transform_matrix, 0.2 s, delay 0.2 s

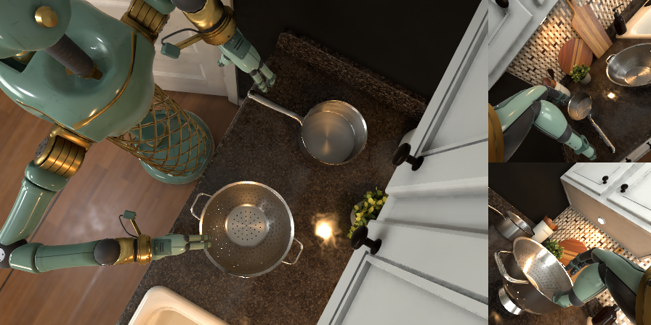R 413 -212 1082, 49 28 -83, 71 42 56, 44, tips 13 11 105, 18 68 106, 3 68 105. L 347 132 1280, 0 0 -100, -100 0 0, 81, tips 13 10 103, 18 -89 104, 3 -89 105. Camera 472 -83 1922, -6 10 -99, 87 49 -1
right matrix: -0.508 0.711 0.485 0.413 0.861 0.422 0.284 -0.212 -0.002 0.562 -0.827 1.082; gripper: 0.044; thumb: 0.013 0.011 0.105; index: 0.018 0.068 0.106; middle: 0.003 0.068 0.105
left matrix: 0.001 -1.000 -0.003 0.347 -1.000 -0.001 0.002 0.132 -0.002 0.003 -1.000 1.280; gripper: 0.081; thumb: 0.013 0.010 0.103; index: 0.018 -0.089 0.104; middle: 0.003 -0.089 0.105

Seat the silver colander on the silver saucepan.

right matrix: -0.508 0.714 0.481 0.413 0.861 0.421 0.285 -0.212 0.001 0.559 -0.829 1.078; gripper: 0.037; thumb: 0.013 0.017 0.105; index: 0.018 0.063 0.106; middle: 0.003 0.063 0.105
left matrix: 0.001 -1.000 -0.001 0.347 -1.000 -0.001 0.002 0.132 -0.002 0.001 -1.000 1.281
